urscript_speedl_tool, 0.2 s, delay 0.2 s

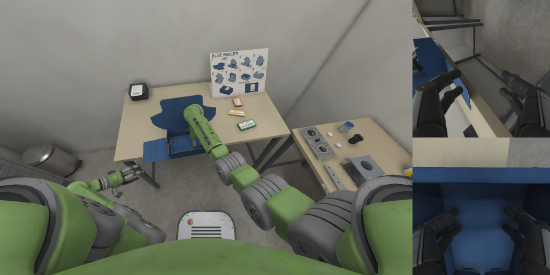R -59 751 453, 0 100 0, 23 0 -97, 81, tips 18 -49 147, 18 48 146, -18 49 146, -18 -49 146. L -381 781 266, 61 59 52, -61 77 -16, 72, tips 18 44 147, 18 -44 146, -18 -44 147, -18 44 146. Base. Head 0 57. Camera 1568, 0 84 54, 100 0 0

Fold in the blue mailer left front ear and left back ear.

speedl(in_tool([0.000, 0.000, 0.000, 0.00, 0.00, 0.00]), a=5) # right
rq_move(77) # right
set_thumb([0.000, 0.000, 0.000]) # right
set_index([0.000, 0.000, 0.000]) # right
set_middle([0.000, 0.000, 0.000]) # right
set_ring([0.000, 0.000, 0.000]) # right
speedl(in_tool([0.001, -0.001, 0.001, 0.00, 0.00, 0.00]), a=5) # left
rq_move(108) # left
set_thumb([0.000, 0.000, 0.000]) # left
set_index([0.000, 0.000, 0.000]) # left
set_middle([0.000, 0.000, 0.000]) # left
set_ring([0.000, 0.000, 0.000]) # left
set_base([0.000, 0.000, 0.00])
set_head([0.00, 0.00])
